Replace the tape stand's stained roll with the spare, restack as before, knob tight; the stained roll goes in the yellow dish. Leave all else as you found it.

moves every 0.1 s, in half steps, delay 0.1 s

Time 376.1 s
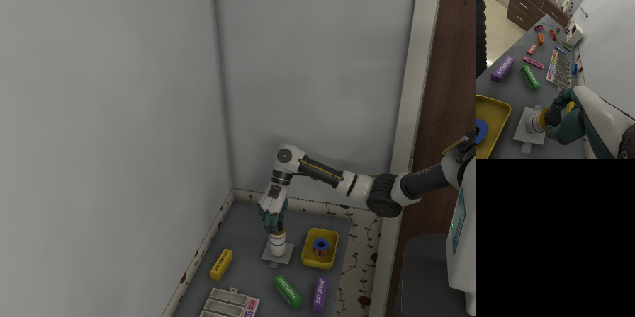C535 R509753515500600500446500416032t515523624i524570625m507571625r490540566l479539559e585711494

R501496498500506500500t501516497i499488498m500490498r500500498l500500499
R501496498500510500500t503529490i498482495m500484495r500500497l501501498
R502496499500528500500t504536486i497480494m499482493
R502496499501550502500r500500497l501501497
R502496499502580501500t505536485i497479493m499481492r500500497
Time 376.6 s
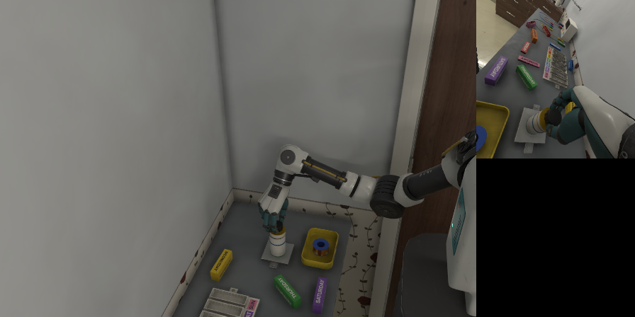C535 R509753515500600500436500423027t515526624i524568625m506568625r490540562l479540556e587712494

R501496498502606499500m499481493l500500498
R501496498500618500500r500500497l500500498
R499496498501620502500t504534486m499482493l500500498
R499496498501618502500t504532488i497480494r500501497l500501498
R499496498500620500500t503529489i497482494m500485494l500501498
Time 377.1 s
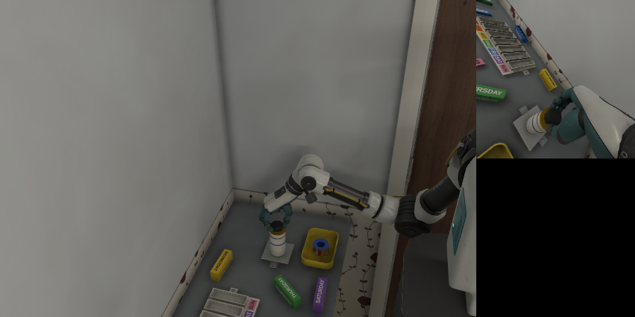C535 R509753515500600500400500502027t515526624i525568625m505568625r490540558l479540553e602723484

R500496500502620499500t503527491i497484495m501486495
R500498500502620499500t503525492i497485496m501488496r499501499l500501499
R502496499502622499500t503524492
R502496499501622498500i498486496r500502499
R500496500501622498500t503523493m499489496
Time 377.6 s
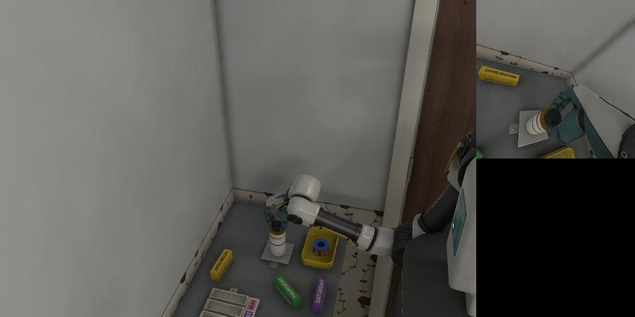C535 R509753515499600500448500585028t515525624i524568626m507568626r490542556l478542551e593727460

R500496500502622499500t503526491i497485495m499487495
R502496499502620499500t504529490i497484495m499486495
R502496499500620500500t505531489i497484495m499486494
R502496499500604500500t505533488i497482495m499485494
R502494499500584500500
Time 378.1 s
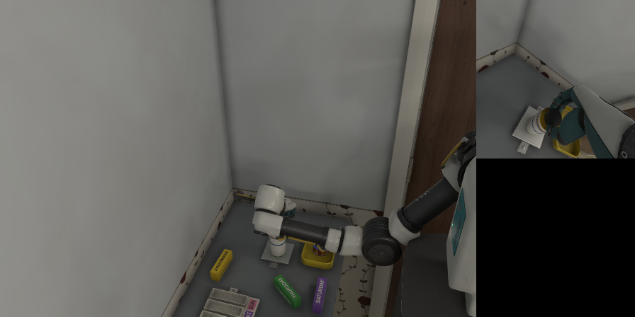C535 R509753515500600500544500590027t514525624i524567625m506567625r490543556l478542551e572717457

R502494499500552500500t505533487i497482494
R504496499500524500500t505532488i497483494
Rt505530490i498484495m500486495
hold
Rt504529490i498485495m500488495
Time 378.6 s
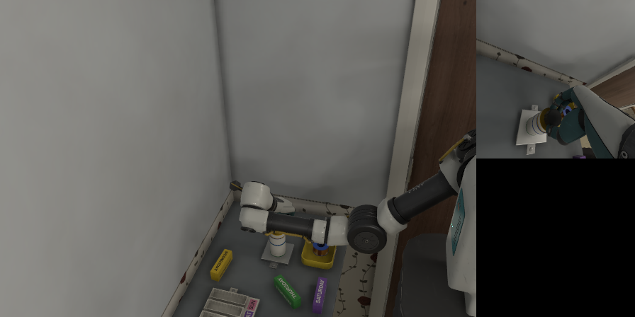C535 R509753515500600501570500572027t515524624i524567626m505567625r490543556l478542551e564710461

Rt502516496i498492498m500493498
R501496498500498500500t500502500i499499500m500499500
R501496498500494500500t500498500i500502500m500502500
R501498498500488500500t500497500i500504500m500504500
R501498498500468500500t500493499i500509499m500509499r500499502l500499501
R499498498500430500500r500498504l501498503
R501498496500396500500t501497500i500504500m501504500r500499503l501498506
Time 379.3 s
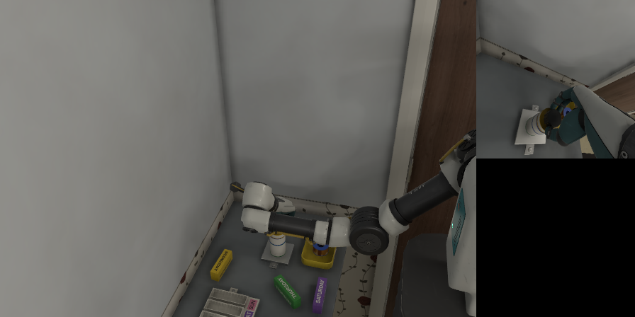C535 R509753515500600500563500578037t514519624i524572626m506571625r490543556l478542551e565711460

R503496497500380500500t501501500r500499506l500500504
R503496497500378500500l500499502
R502496499502376499500t500502500r500499505l500500502
R499498498502378501500r500500502
R499496498501378502500r500500502l500500502
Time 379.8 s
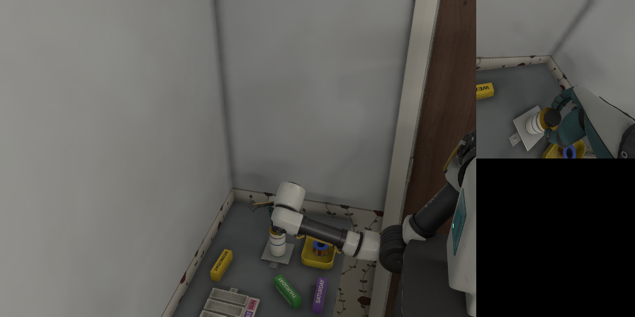C535 R509753515501600500473500596043t515517624i524576626m506576625r490540564l478540557e585724456

R499496498500378500500
R499496498500380500500
R501498498498384501500l501500501
R501498498498382501500
R501496498498382499500
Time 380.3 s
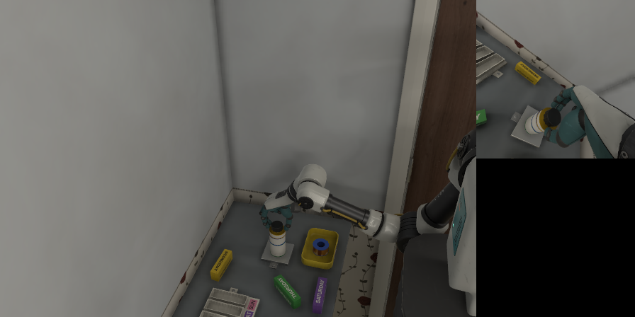C535 R509753515500600501404500529042t515518624i524576626m507576625r490540566l478540559e600726474

R499496498498380499500
R499496498498378499500
R499496498498378499500
R499494498498392501500
R499492496498432501500
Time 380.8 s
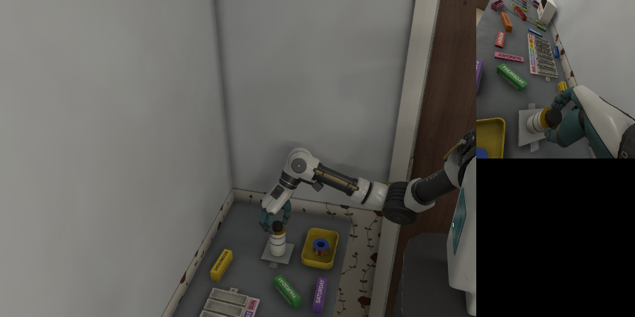C535 R509753515500600501424501435042t515518624i524576626m507576625r490540566l479540559e593715492

hold
R503496497
hold
hold
hold
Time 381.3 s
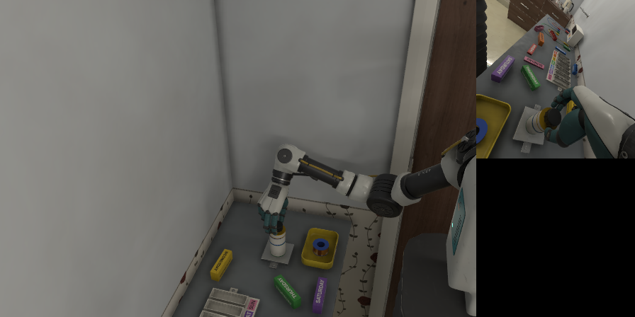C535 R509753515500600501447500415042t515518624i524576626m507576625r490540566l479540559e585711494

Rt500508500i500491500m500492500
R501496498500502500500t500504500i500497500m500498500
Rt501516497i499492498m500492498r500500498l500500498
R503496497500504500500t500503500i500498499m500495500r499500500l500499500
R501496498500504500500t500497500i500499500m500498500
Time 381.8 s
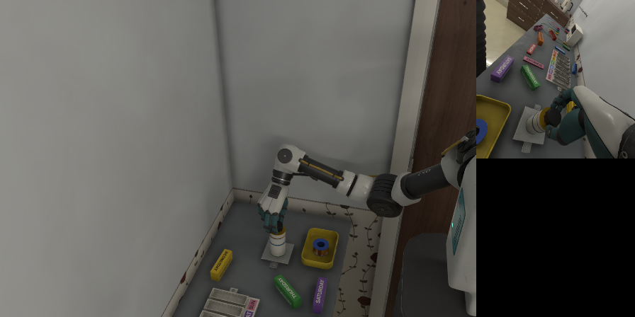C535 R509753515500600500446500416032t515524624i524571625m507571625r490540565l479540559e585711494

R501496498500510500500t501511498i499493499m499495498r499500500l500499500
R502498499500528500500t503527491i498487496m499489495r500500497l500500498
R502498499500552500500t505537485i498482494m499484493l501500497
R501496498500582500500t504535486r500500497
R501496498500604500500i498481495m500483494r500500497l501501497
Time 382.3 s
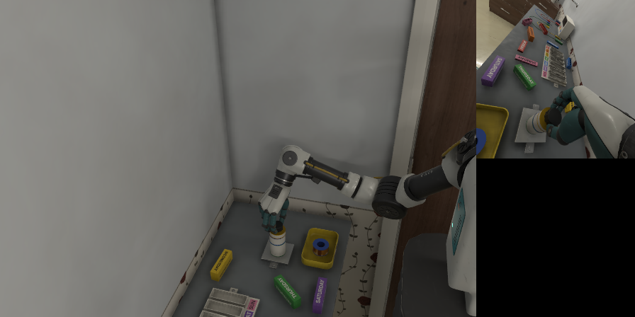C535 R509753515500600500432500427028t515526623i524569625m506569624r490540563l479539557e590713493

R501496496501618502500
R499496496502620501500r500500497l500501498
R499496496500618500500r500501497l500500498
R499498498500618500500
R499498498500620500500t505534486r500501498l500501498
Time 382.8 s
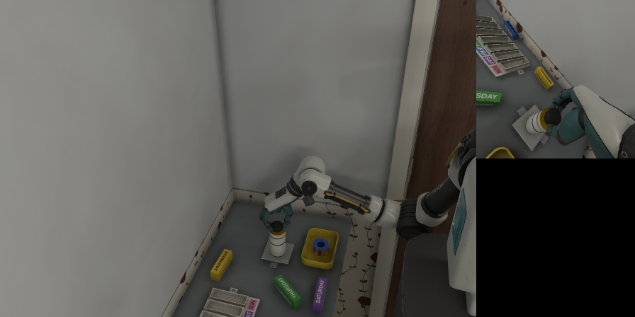C535 R509753515500600500401500512027t514526624i525569625m506569625r490540559l479540554e602725479

R499498498502620499500
R499496498501622498500
R499496498501622498500r500501499l500501499
R498498501499622498500
R500496500502622499500
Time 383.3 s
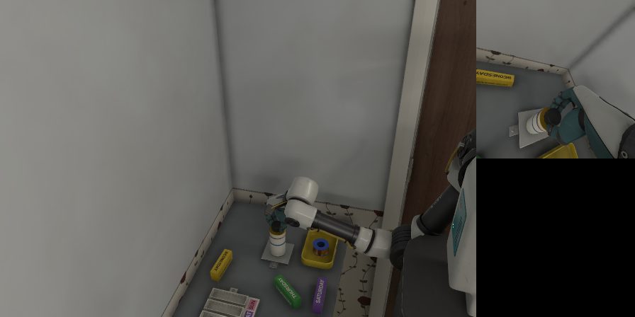C535 R509753515500600500457500590027t515526624i525568625m506568625r490541557l478541552e589726457

R500496500502622499500t505533487i497483494m499485494r500501499
R500496500499622498500
R500496500499606498500t505532488i497484495m500486494
R502496501499586498500
R502496501499552498500t505533487
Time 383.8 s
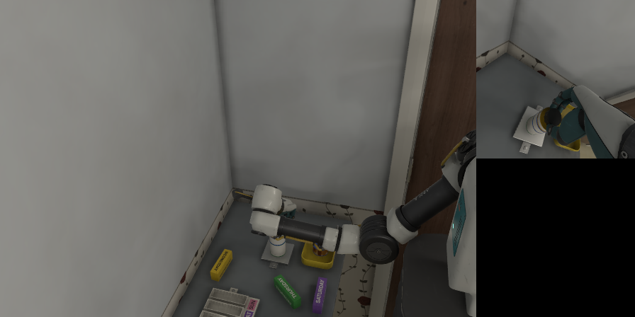C535 R509753515499600500551500586027t514526624i524568625m505568625r490543556l478542551e569714458

R502494501500524500500
hold
hold
R502496501499498498500t505528490i498487496m499488495
R502496501498494499500t502511498i499495499m500495499
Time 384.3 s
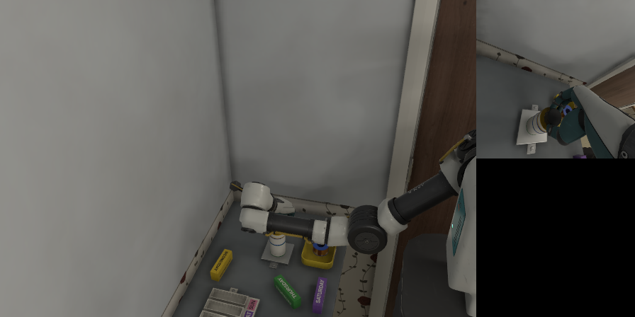C535 R509753515499600501570500571027t514525624i524568625m506568625r490543556l478542551e564710461

R502496501498490501500t500499500i500501500m500501500
R502496499500480500500t500497500i500503500m501503500
R502498499500446500500t500496500i500505500m500505500
R501500498499408498500t500494500i500507500m500508500r500498503l500499501
R503498497499384498500t500495500i500504500m500504500r500498506l501498505
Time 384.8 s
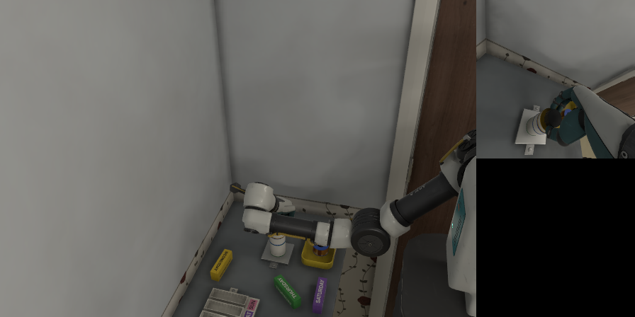C535 R509753515499600500557500582035t514521624i524571625m507571625r490543556l478542551e567713459

R503496495500376500500t500498500r500498506l500499504
R503496497500378500500r500500503l500499503
R501498498502376499500t501501500r500500502l501498503
R500498500502378501500r500500502
R499498498501378502500l501499502
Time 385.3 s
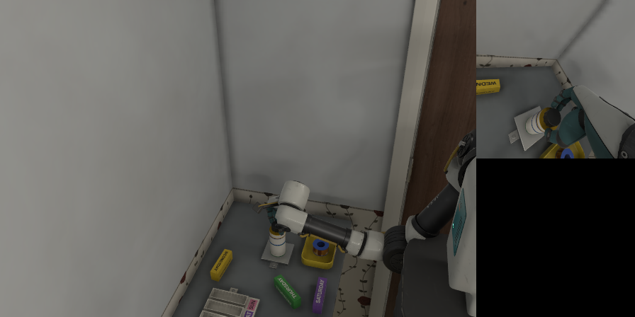C535 R509753515501600500462500592043t514517624i524575625m507575625r490541562l478539556e588725457

R499496498498380501500r500500502l500500501
R499496498498382499500r500500502l500501501
R501496498500382500500
R501498498498384501500l500501501
R501498498498382499500
